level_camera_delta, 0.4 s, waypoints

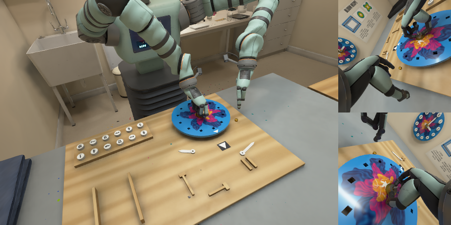R 70 441 523, 1 100 1, 44 0 -90, 9, tips 14 23 91, 15 53 92, 6 37 53. L 224 412 562, 0 100 0, 28 0 96, 48, tips 13 2 103, 12 -80 105, 5 -37 62. Base. Camera 480, -7 62 78, 99 10 0

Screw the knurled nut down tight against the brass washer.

R500500502499581501491t502508497i501494497m500500500 L501500500500500500499t500500500i500500500m500500500
